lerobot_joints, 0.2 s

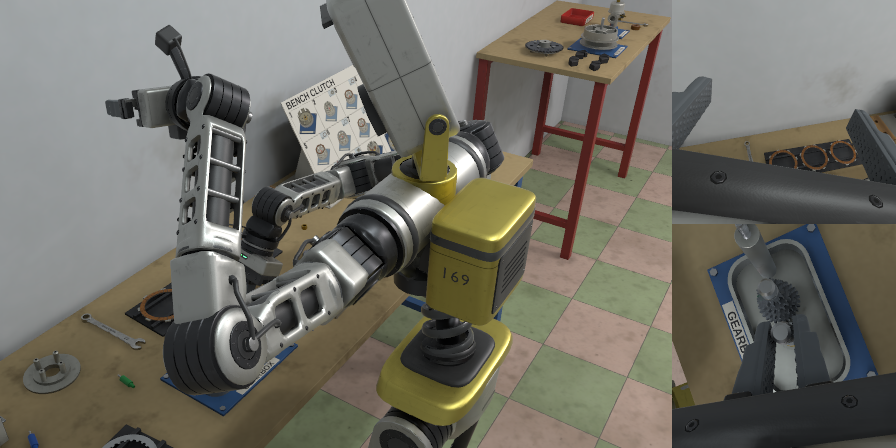R joints 61 7 -78 105 -124 73 13, 340 153 119, 10 52 -85, 98 -19 0, 16. L joints 32 104 30 127 -73 62 28, 344 260 570, 90 -31 -29, -36 -93 -11, 110. Torso joints 471. Base. Camera -391 888 956, 47 -70 -54, -83 -56 -1
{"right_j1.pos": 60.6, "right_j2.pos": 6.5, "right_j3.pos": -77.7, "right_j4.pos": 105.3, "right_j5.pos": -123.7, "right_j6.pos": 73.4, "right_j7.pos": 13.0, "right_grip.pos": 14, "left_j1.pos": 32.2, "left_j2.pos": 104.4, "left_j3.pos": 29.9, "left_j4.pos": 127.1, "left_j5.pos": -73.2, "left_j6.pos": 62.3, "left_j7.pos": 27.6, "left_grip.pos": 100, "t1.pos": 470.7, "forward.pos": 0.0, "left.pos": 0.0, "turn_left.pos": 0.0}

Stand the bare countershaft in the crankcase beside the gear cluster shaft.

{"right_j1.pos": 59.5, "right_j2.pos": 7.0, "right_j3.pos": -78.8, "right_j4.pos": 104.8, "right_j5.pos": -124.9, "right_j6.pos": 72.1, "right_j7.pos": 12.5, "right_grip.pos": 0, "left_j1.pos": 32.2, "left_j2.pos": 104.4, "left_j3.pos": 29.9, "left_j4.pos": 127.1, "left_j5.pos": -73.2, "left_j6.pos": 62.3, "left_j7.pos": 27.6, "left_grip.pos": 100, "t1.pos": 470.7, "forward.pos": -0.2, "left.pos": -0.1, "turn_left.pos": 0.0}
